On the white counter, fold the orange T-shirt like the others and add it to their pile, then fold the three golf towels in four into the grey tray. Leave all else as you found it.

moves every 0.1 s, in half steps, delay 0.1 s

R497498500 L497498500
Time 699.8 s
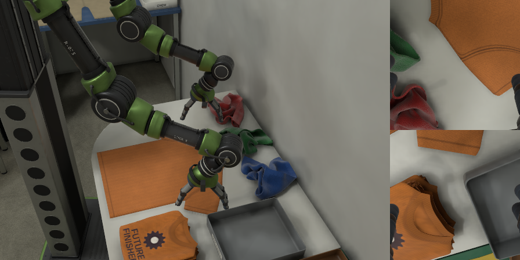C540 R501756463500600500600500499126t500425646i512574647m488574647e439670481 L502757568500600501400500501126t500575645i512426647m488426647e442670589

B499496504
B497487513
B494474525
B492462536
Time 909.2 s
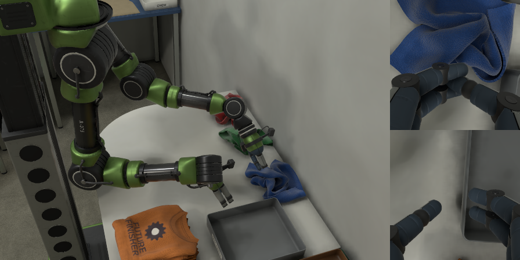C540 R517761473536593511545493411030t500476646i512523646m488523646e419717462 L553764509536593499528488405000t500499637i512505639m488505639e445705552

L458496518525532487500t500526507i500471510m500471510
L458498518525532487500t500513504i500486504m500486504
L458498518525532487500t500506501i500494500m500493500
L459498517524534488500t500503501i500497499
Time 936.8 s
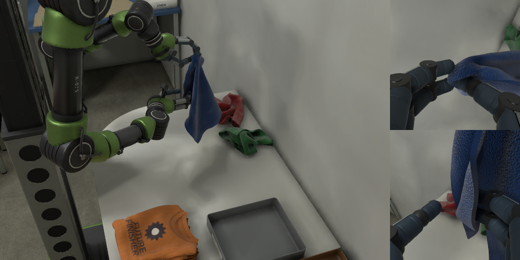C540 R484721557560518578580500439030t500476645i512523647m488522647e416677440 L495682558586542527465589471000t500506642i512491645m488492644e378678573

hold
hold
hold
hold
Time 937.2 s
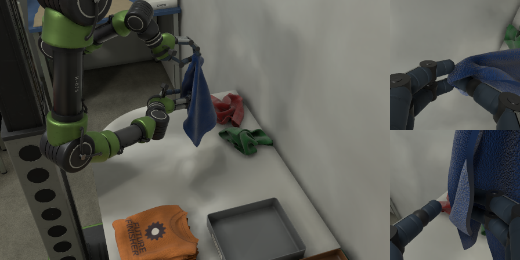C540 R484721557560518578580500439030t500476645i512523647m488522647e416677440 L495682558586542527465589471000t500506642i512491645m488492644e378678573

hold
hold
hold
hold
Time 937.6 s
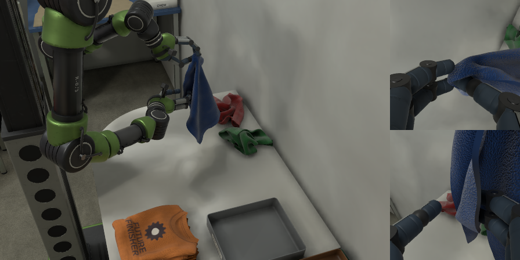C540 R484721557560518578580500439030t500476645i512523647m488522647e416677440 L495682558586542527465589471000t500506642i512491645m488492644e378678573

hold
hold
hold
hold
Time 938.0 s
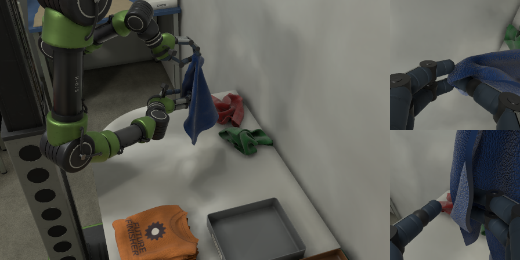C540 R484721557560518578580500439030t500476645i512523647m488522647e416677440 L495682558586542527465589471000t500506642i512491645m488492644e378678573

hold
hold
hold
hold
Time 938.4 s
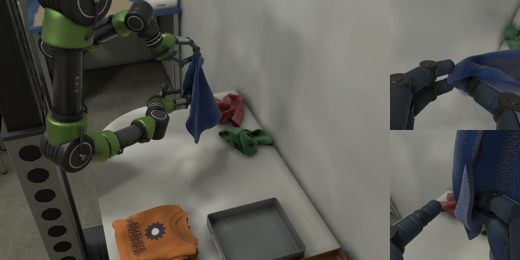C540 R484721557560518578580500439030t500476645i512523647m488522647e416677440 L495682558586542527465589471000t500506642i512491645m488492644e378678573

hold
hold
hold
hold
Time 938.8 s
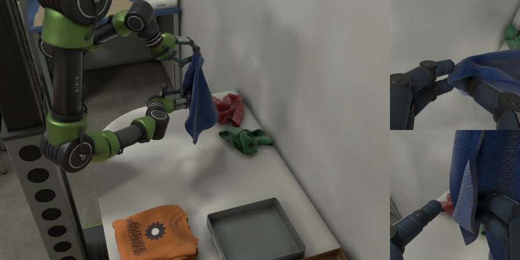C540 R484721557560518578580500439030t500476645i512523647m488522647e416677440 L495682558586542527465589471000t500506642i512491645m488492644e378678573

hold
hold
hold
hold
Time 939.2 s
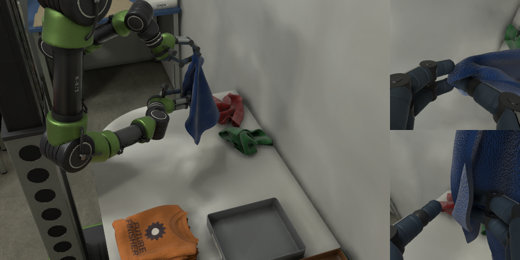C540 R484721557560518578580500439030t500476645i512523647m488522647e416677440 L495682558586542527465589471000t500506642i512491645m488492644e378678573

hold
hold
hold
hold
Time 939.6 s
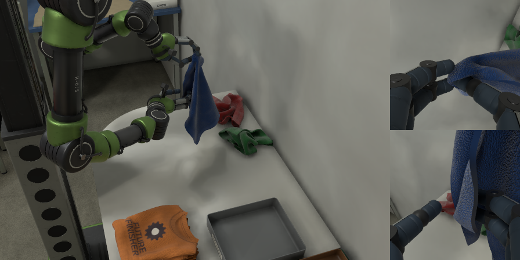C540 R484721557560518578580500439030t500476645i512523647m488522647e416677440 L495682558586542527465589471000t500506642i512491645m488492644e378678573

hold
hold
hold
hold
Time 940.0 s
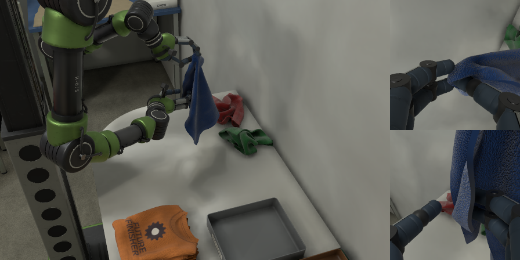C540 R484721557560518578580500439030t500476645i512523647m488522647e416677440 L495682558586542527465589471000t500506642i512491645m488492644e378678573

hold
hold
hold
hold
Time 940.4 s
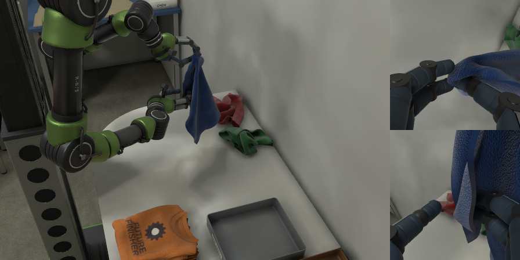C540 R484721557560518578580500439030t500476645i512523647m488522647e416677440 L495682558586542527465589471000t500506642i512491645m488492644e378678573

hold
hold
hold
hold
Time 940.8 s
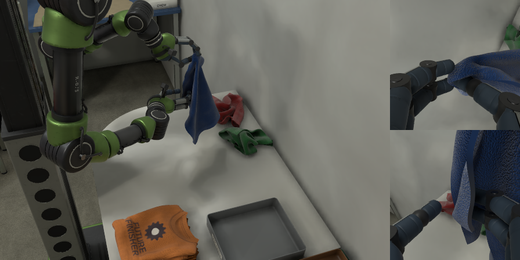C540 R484721557560518578580500439030t500476645i512523647m488522647e416677440 L495682558586542527465589471000t500506642i512491645m488492644e378678573

hold
hold
Ri500499500m500499500
Rt500505499i500495499m500495499
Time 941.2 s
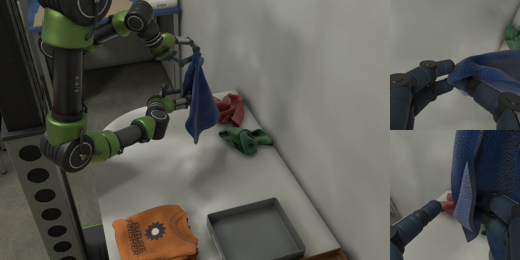C540 R484721557560518578580500439030t500476645i512523647m488522647e416677440 L495682558586542527465589471000t500506642i512491645m488492644e378678573

Rt500504500i500496500m500497500
Rt500506498i500495498m500494498
Rt500516494i500487496m500487496
Rt500504499i500497499m500497499
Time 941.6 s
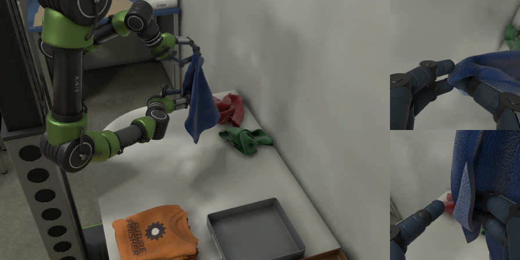C540 R484721557560518578580500439021t500480645i512519646m488518646e416677440 L495682558586542527465589471000t500506642i512491645m488492644e378678573

Rt500507498i500494499m500494499
Rt500494503i500503502m500503502
Rt500500501i500499500m500499500
Rt500505499i500495499m500495499
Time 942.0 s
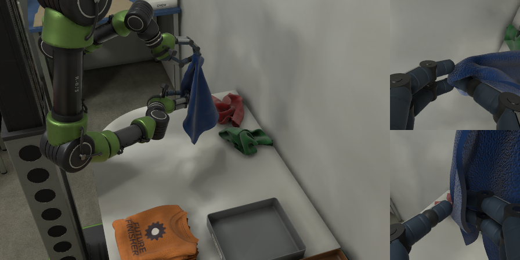C540 R484721557560518578580500439007t500488642i512512645m488512645e416677440 L495682558586542527465589471000t500506642i512491645m488492644e378678573

Rt500509497i500493498m500493498
Rt500513494i500490496m500489496
Rt500514493i500489495m500488495
Ri500489496
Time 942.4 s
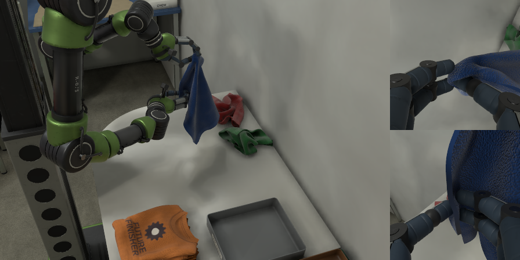C540 R484721557560518578580500439001t500491642i512509644m488508644e416677440 L495682558586542527465589471000t500506642i512491645m488492644e378678573

Rt500518491i500486495m500486494
Rt500522487i500483492m500482491
Rt500523487i500482492m500481491
Rt500523486i500482491
